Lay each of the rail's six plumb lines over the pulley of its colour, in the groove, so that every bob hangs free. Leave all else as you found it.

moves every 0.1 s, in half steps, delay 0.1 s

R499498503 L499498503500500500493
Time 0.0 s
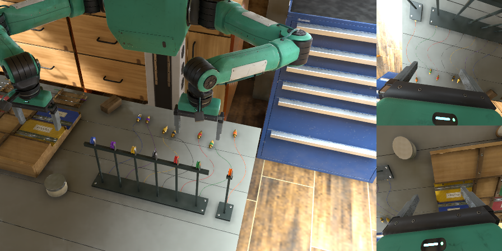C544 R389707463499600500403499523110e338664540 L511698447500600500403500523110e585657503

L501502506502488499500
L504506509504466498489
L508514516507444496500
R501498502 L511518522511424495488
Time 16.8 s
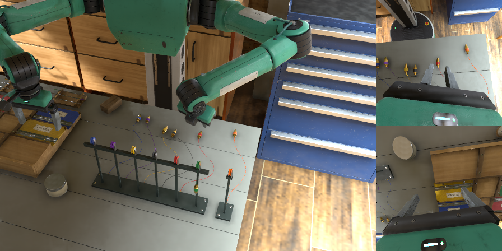C544 R389707463499600500403499523110e338664540 L515719481516588544588508453030e585651504

L501528520500486491500
L499512512500494496500
hold
L499500503500498500500
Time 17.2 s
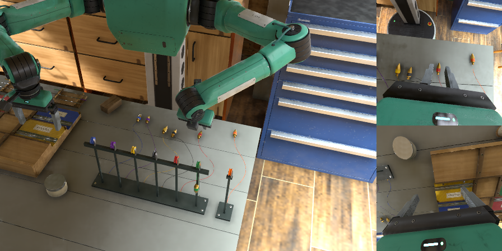C544 R389707463499600500403499523110e338664540 L515726486517587547594500465030e585654504

hold
L500498500500500500500
hold
hold
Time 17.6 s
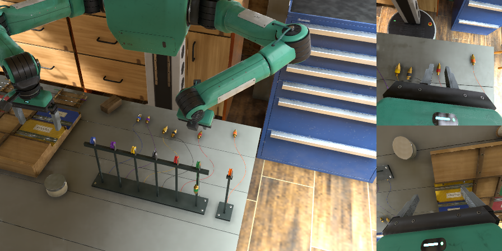C544 R389707463499600500403499523110e338664540 L515726486517587547594500465030e585654504

hold
hold
L502514508500498500500
L504532513500494500500e502510499
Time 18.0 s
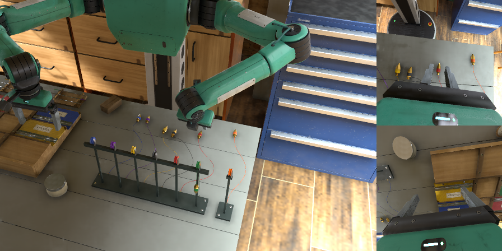C544 R389707463499600500403499523110e338664540 L515726485517587547594500465030e585654503

L505544511
L503542505
L502532504
L499516503
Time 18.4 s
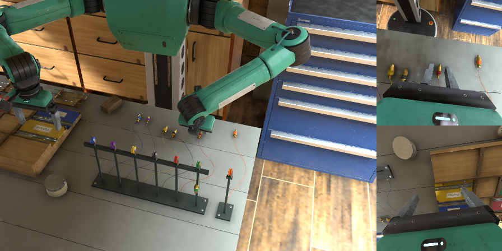C544 R389707463499600500403499523110e338664540 L516734487516586548595500468030e585657503

L499504503
hold
L501498502
L500498500499500498470
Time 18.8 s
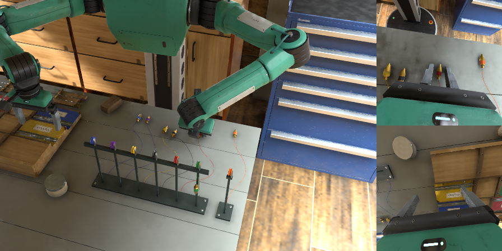C544 R389707463499600500403499523110e338664540 L516737487516586548595500468030e585658503

hold
hold
hold
hold
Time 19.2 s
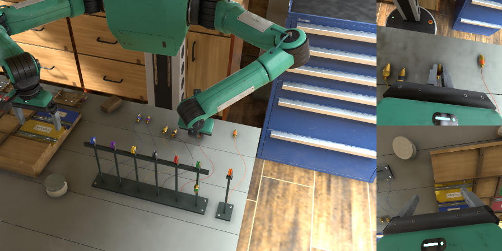C544 R389707463499600500403499523110e338664540 L516737487517586547595500468012e584658503

hold
L499480498502504504500
L501458493502512508500
L502432486502526517500
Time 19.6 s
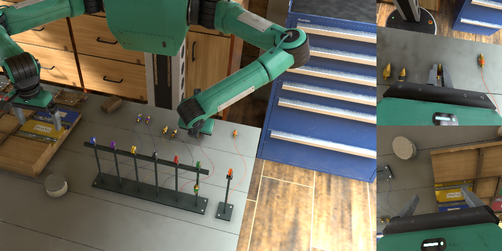C544 R389707463499600500403499523110e338664540 L516735487516586548594501467012e585657503

L505414482503540523500
L506404477498558532500e515468517
L508402476493572541500
R499498503 L508408476489580541500
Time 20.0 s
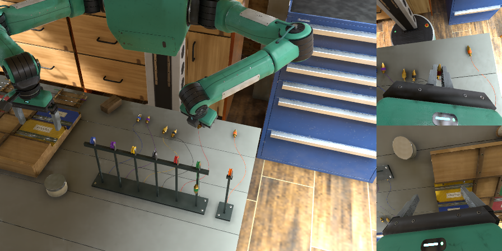C544 R389707463499600500403499523110e338664540 L517719483515589543580515441012e588652506

L507416474488584539500
L504426471486586536500
L499430467485586532500e510488511
L497432462483590528500e501482506
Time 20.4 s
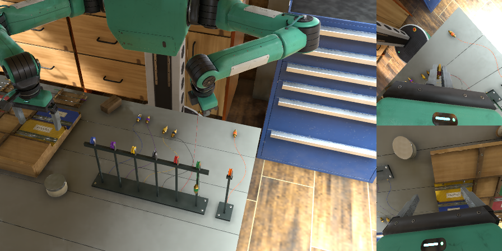C544 R389706463499600500403499523110e338664540 L518701477509596528526524407012e593650511

L491436455481590525500
L483440448480590519500
L479440439480590514500
L474442433480590510500
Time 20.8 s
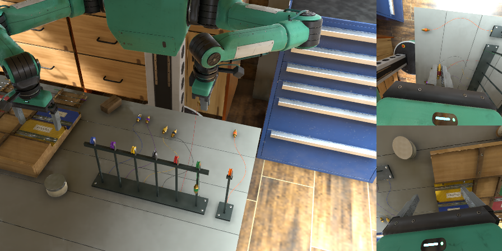C544 R389706463499600500403499523110e338664540 L517688467503599510459510409012e593647511

L471444427479592508500e464482477
L465444419478594504500
L460446410476592501500
L456454401476584496500
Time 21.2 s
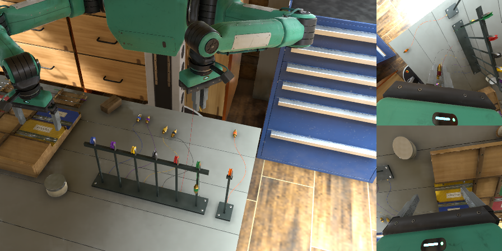C544 R389706463499600500403499523110e338664540 L511676451499600494411496454012e585643507

L456458392477578494500
L456468392479564494500e423486462
L461478403484548495500e423488466
L470484417487534495500e430492472
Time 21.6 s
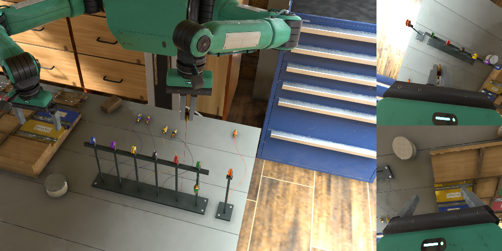C544 R389707463499600500403499523110e338664540 L502667429495598481400496508012e572641499

L477490435489522496500
L487494460495512498500
L492498479497504499500
L496498493
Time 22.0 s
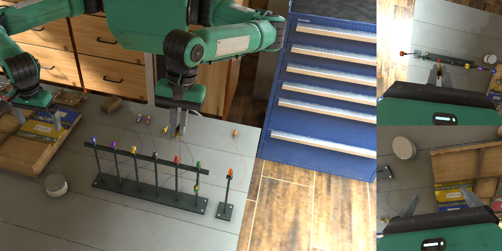C544 R389707463499600500403499523110e338664540 L496665415493597476404500527012e560639495

hold
hold
hold
hold
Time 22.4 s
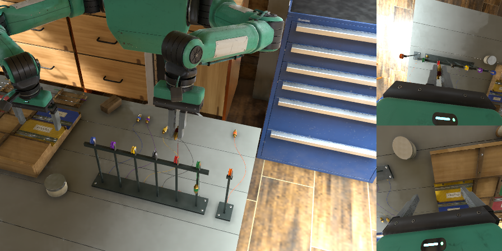C544 R389707463499600500403499523110e338664540 L496665414493597475404500527012e559639494

hold
hold
hold
hold
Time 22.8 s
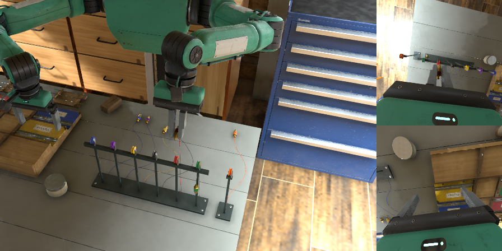C544 R389707463499600500403499523110e338664540 L496665414493597475404500527012e559639494

hold
hold
hold
hold
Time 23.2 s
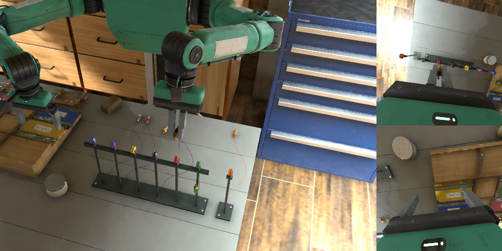C544 R389707463499600500403499523110e338664540 L496665414493597475404500527012e559639494

hold
hold
hold
hold
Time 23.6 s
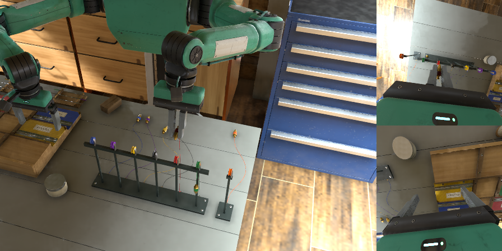C544 R389707463499600500403499523110e338664540 L496665414493597475404500527012e559639494

hold
hold
hold
hold
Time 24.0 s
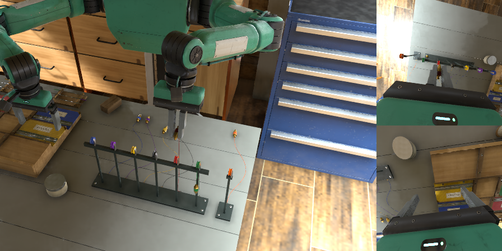C544 R389707463499600500403499523110e338664540 L496665414493597475404500527012e559639494

hold
hold
hold
hold
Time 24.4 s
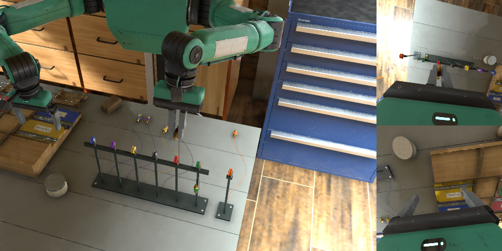C544 R389707463499600500403499523110e338664540 L496665414493597475404500527012e559639494

L497498490500502500500
L495500476
L490504465498502501500
L489510463
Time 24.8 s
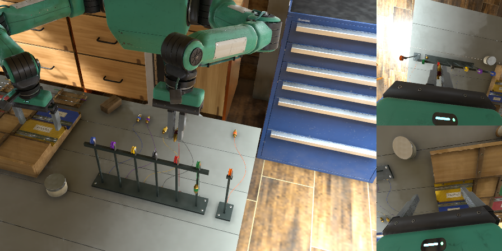C544 R389706463499600500403499523110e338664540 L495665411493597476404500528012e556639494

L487524460
L487542455496500500500
L488568461499502498500
L491588473504500498500
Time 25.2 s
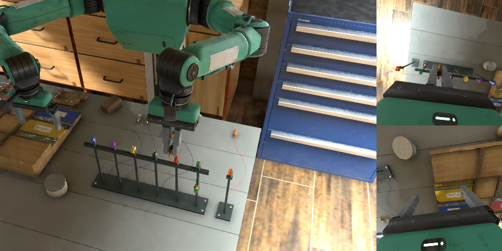C544 R389707463499600500403499523110e338664540 L493671402493596475404500528012e548642491

L495602489508500498500
L500604500510500497500
L503594512512500497500
L505584520513500496500
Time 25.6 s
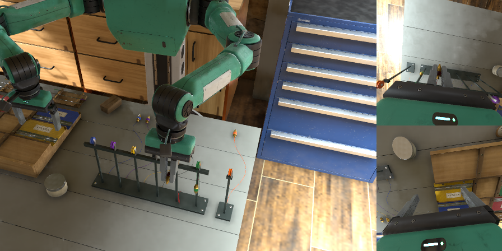C544 R389707463499600500403499523110e338664540 L491691398494598480404500529012e544652488

L507566523514500497500
L507548523514500497500
L504528518512500497500
L503514512507500496500
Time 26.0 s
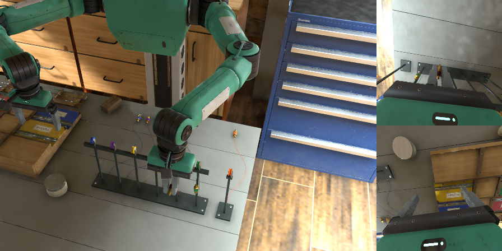C544 R389707463499600500403499523110e338664540 L492707401497599490404500529012e544659487

L501504506
hold
hold
hold
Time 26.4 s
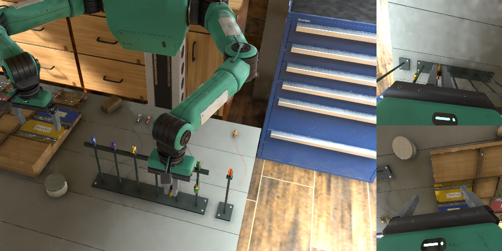C544 R389707463499600500403499523110e338664540 L493709403498600493404500529012e543660486

hold
hold
hold
hold
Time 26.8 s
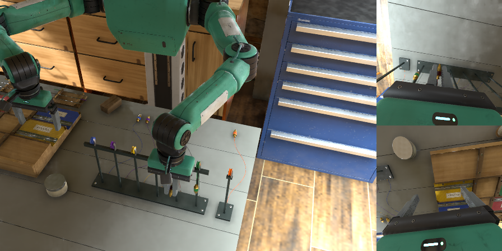C544 R389707463499600500403499523110e338664540 L493709402498600493404500529012e543660486

hold
hold
hold
hold
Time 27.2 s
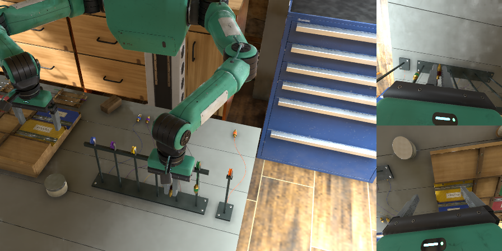C544 R389707463499600500403499523110e338664540 L493709402498600493404500529012e543660486

hold
hold
hold
L501498502500500500518
hold
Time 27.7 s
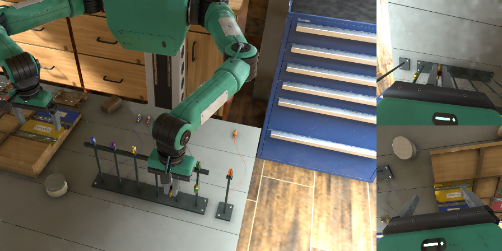C544 R389707463499600500403499523110e338664540 L493709402498600493404500529012e543660486

hold
hold
hold
L500484500498500501500
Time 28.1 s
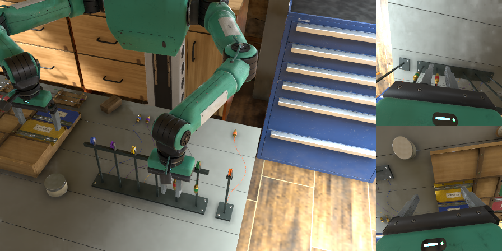C544 R389707463499600500403499523110e338664540 L493709402498600493404500529030e543660486

L498464496496500502500
L498436496493498504500
L499414498491492504500
L506398513495478503500
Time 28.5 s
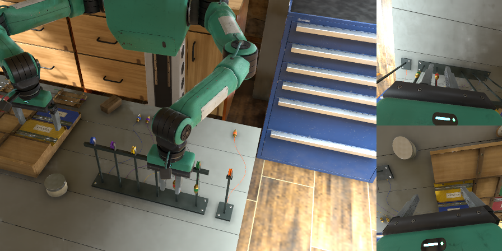C544 R389707463499600500403499523110e338664540 L492702401497599490404500528030e543657487

L510394533500462504500
L517410558507442505500
L524434582515422504500
L523462593520412499500e545476518
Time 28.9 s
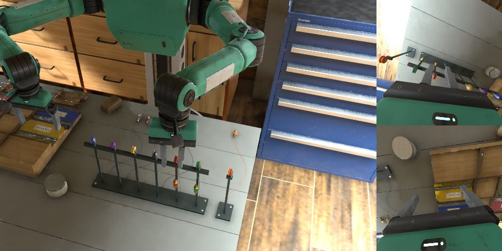C544 R389707463499600500403499523110e338664540 L494682407497599489400497502030e548647489

L517486594521410497500e541484516
L507504592520410495500
L498516592521410492500
L492524593519412489500e521502506
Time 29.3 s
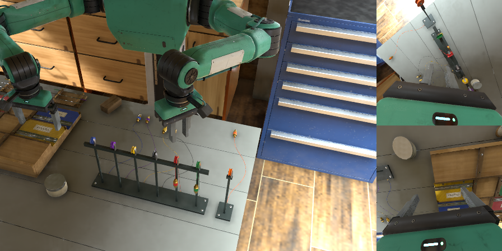C544 R389706463499600500403499523110e338664540 L498678426501600502419502441030e559643493

L488530593516412483500e513484509
L485536592516412479500e509482509
L488540593515410477500e506494504
L489548590514412473500e508504503
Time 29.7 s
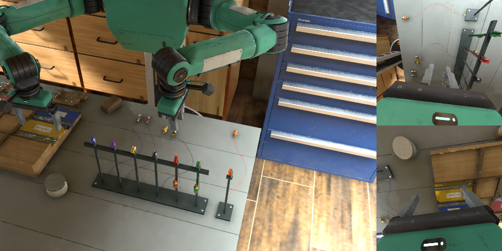C544 R389707463499600500403499523110e338664540 L496684445507599516472517406030e564641496

L491556591513414471500e507506501
L492566588509418469500
L493574586508422467500
L495578580506428466500
